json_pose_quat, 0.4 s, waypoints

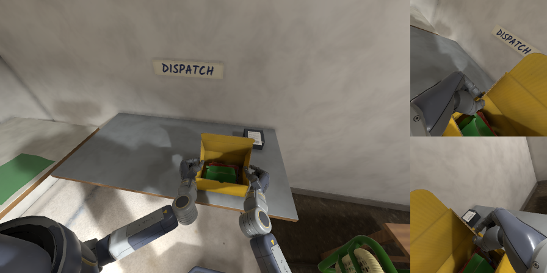R 515 -102 168, 83 46 -32, 48 -88 0, 0, tips 14 36 125, 17 55 126, 7 45 65, -10 42 57, -22 41 52. L 516 110 169, 83 -45 -32, -48 -88 0, 0, tips 14 -35 125, 16 -54 126, 7 -44 64, -10 -42 57, -21 -41 52. Base. Head 10 42. Camera 113 15 687, 73 13 -67, 17 -98 0
{"right": {"position": [0.515, -0.102, 0.168], "rotation": [0.144, -0.786, -0.204, -0.566], "gripper": 0.000, "thumb": [0.014, 0.036, 0.125], "index": [0.017, 0.055, 0.126], "middle": [0.007, 0.045, 0.065], "ring": [-0.010, 0.042, 0.057], "little": [-0.022, 0.041, 0.052]}, "left": {"position": [0.516, 0.110, 0.169], "rotation": [0.143, 0.787, -0.203, 0.565], "gripper": 0.000, "thumb": [0.014, -0.035, 0.125], "index": [0.016, -0.054, 0.126], "middle": [0.007, -0.044, 0.064], "ring": [-0.010, -0.042, 0.057], "little": [-0.021, -0.041, 0.052]}, "base": [0.000, 0.000, 0.000], "head": [0.175, 0.735]}

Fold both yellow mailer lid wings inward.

{"right": {"position": [0.512, -0.102, 0.159], "rotation": [0.153, -0.795, -0.225, -0.543], "gripper": 0.001, "thumb": [0.018, 0.051, 0.120], "index": [0.019, 0.038, 0.120], "middle": [0.007, 0.045, 0.064], "ring": [-0.010, 0.043, 0.056], "little": [-0.021, 0.041, 0.051]}, "left": {"position": [0.513, 0.110, 0.160], "rotation": [0.152, 0.795, -0.223, 0.543], "thumb": [0.019, -0.050, 0.120], "index": [0.019, -0.039, 0.120], "middle": [0.007, -0.044, 0.063], "ring": [-0.010, -0.043, 0.057]}}
